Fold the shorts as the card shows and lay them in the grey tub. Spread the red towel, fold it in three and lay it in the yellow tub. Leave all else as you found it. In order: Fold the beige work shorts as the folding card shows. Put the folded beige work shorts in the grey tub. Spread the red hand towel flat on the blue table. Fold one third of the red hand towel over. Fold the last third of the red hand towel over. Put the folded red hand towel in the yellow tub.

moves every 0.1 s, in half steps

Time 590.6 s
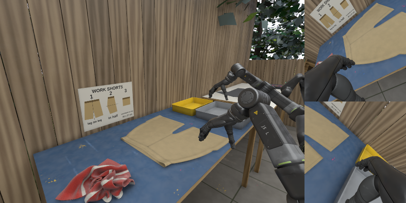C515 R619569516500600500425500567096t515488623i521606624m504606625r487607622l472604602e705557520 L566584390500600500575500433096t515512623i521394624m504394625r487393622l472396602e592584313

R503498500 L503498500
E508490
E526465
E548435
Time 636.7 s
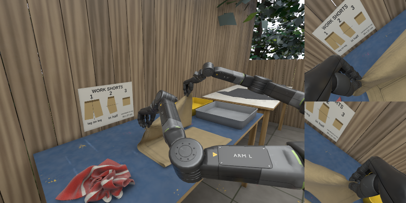C515 R560561509488598513432482572000t517537624i522552626m505549626r488547622l472549609e657540468 L492586442486598515567521429000t516462624i522449626m505451627r488453621l472451609e525570343

R515506484 L510500490
R518508481 L511502488
R521508481 L514504485501500501500
R522510480 L515504484
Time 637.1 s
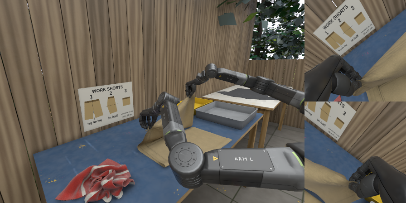C515 R564563505487598513432482572000t517537624i522552626m505549626r488547622l472549609e662541470 L494587439485597516567522429000t516462624i522449626m505451627r488453621l472451609e524572340

R523514475 L515504484501500501500
R525516474501500501500 L515506484
R525516474 L515508484501500501500
R526518475 L517508483503500503500
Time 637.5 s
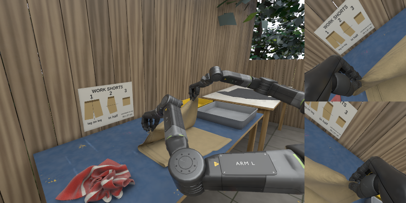C515 R569567500487598514433481571000t517537624i522552626m505549626r488547622l472549609e668543472 L497589436483597517567524430000t516462624i522449626m505451627r488453621l472451609e524574336

R528520474500500500500 L517508483503500503500
R526520472 L515508481503500503500
R525520474501500501500 L515508484e497504480
R525522474 L515510484503500503500
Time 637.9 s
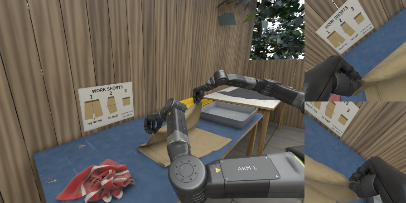C515 R574572495486598515433480571000t517537624i522552626m505549626r488547622l472549609e675545473 L500592433482596519567527430000t516462624i522449626m505451627r488453621l472451609e523576331

R525522474501500501500 L515510484
R526522472 L515512484503500503500
R526524475501500501500 L515512484503500503500
R525524474 L515512484
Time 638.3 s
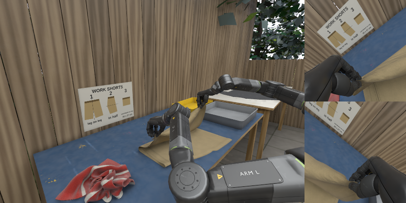C515 R579577490485598516433478571000t517538624i522552626m505549626r488547622l472549609e681548474 L503595430480596521566529431000t516462624i522449626m505451627r488453621l472451609e523579327

R523524475 L512512484503500503500
R523526475501500501500 L514514485
R523528475 L514514485503500503500
R523528475 L514512485503500503500
